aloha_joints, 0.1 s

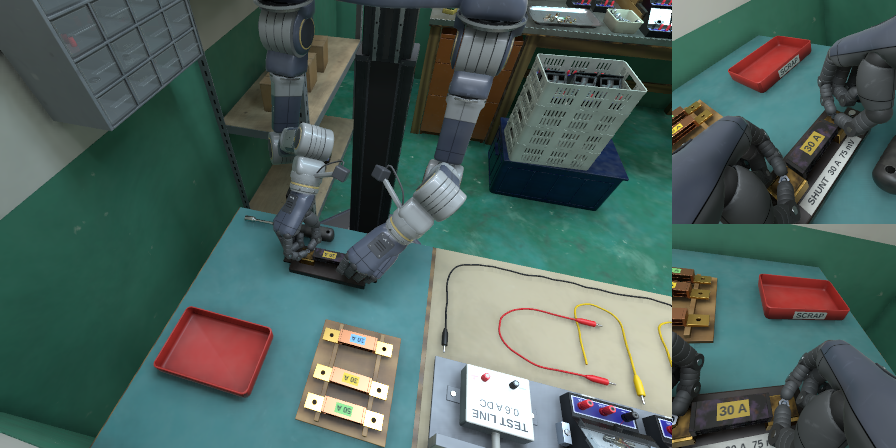R joints 12 13 -45 114 -16 -89 69, 462 -61 37, 19 32 -93, 86 -52 0, 0, tips 18 35 106, 18 56 108, 6 44 74, -10 40 65, -21 39 59. L joints -5 20 -2 101 32 -91 -8, 461 36 38, -19 -32 -93, -86 52 0, 0, tips 18 -35 106, 19 -56 108, 7 -43 74, -10 -41 66, -21 -39 59. Torso joints 521. Base. Camera 847 106 633, -62 -17 -77, -25 97 0
[-0.085, 0.350, -0.035, 1.767, 0.555, -1.583, -0.132, 0.00, 0.018, -0.035, 0.106, 0.019, -0.056, 0.108, 0.007, -0.043, 0.074, -0.010, -0.041, 0.066, -0.021, -0.039, 0.059, 0.208, 0.222, -0.789, 1.994, -0.288, -1.557, 1.204, 0.00, 0.018, 0.035, 0.106, 0.018, 0.056, 0.108, 0.006, 0.044, 0.074, -0.010, 0.040, 0.065, -0.021, 0.039, 0.059, 0.521, 0.000, 0.000, 0.000]

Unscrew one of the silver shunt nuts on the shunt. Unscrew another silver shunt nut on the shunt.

[-0.131, 0.279, -0.043, 1.858, 0.415, -1.503, 0.070, 0.00, 0.019, -0.040, 0.103, 0.020, -0.051, 0.105, 0.007, -0.043, 0.071, -0.010, -0.041, 0.063, -0.020, -0.039, 0.056, 0.296, 0.188, -0.761, 2.017, -0.122, -1.460, 0.944, 0.00, 0.018, 0.041, 0.103, 0.019, 0.050, 0.105, 0.006, 0.044, 0.071, -0.010, 0.040, 0.063, -0.020, 0.039, 0.057, 0.521, 0.000, 0.000, 0.000]
